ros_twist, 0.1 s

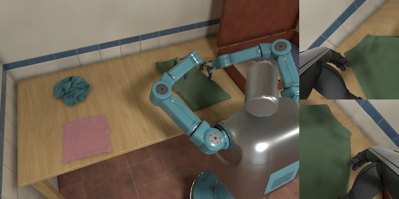R 633 -103 52, 2 0 -100, 100 1 2, 84, tips 15 -2 124, 22 97 126, 4 96 126. L 627 92 150, 1 0 -100, -100 -1 -1, 84, tips 15 2 124, 21 -96 125, 4 -96 125. Base. Camera -205 671 1115, 57 -26 -78, -40 -92 0

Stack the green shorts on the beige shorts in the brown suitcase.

right_twist: {linear: {x: -0.002, y: 0.006, z: -0.003}, angular: {x: 0.00, y: 0.00, z: 0.00}}
right_gripper: {position: 0.084}
right_thumb: {thumb_x: 0.000, thumb_y: 0.000, thumb_z: 0.000}
right_index: {index_x: 0.000, index_y: 0.000, index_z: 0.000}
right_middle: {middle_x: 0.000, middle_y: 0.000, middle_z: 0.000}
left_twist: {linear: {x: 0.010, y: -0.011, z: -0.097}, angular: {x: 0.00, y: 0.00, z: 0.00}}
left_gripper: {position: 0.084}
left_thumb: {thumb_x: 0.000, thumb_y: 0.000, thumb_z: 0.000}
left_index: {index_x: 0.000, index_y: 0.000, index_z: 0.000}
left_middle: {middle_x: 0.000, middle_y: 0.000, middle_z: 0.000}
cmd_vel: {linear: {x: 0.000, y: 0.000}, angular: {z: 0.00}}
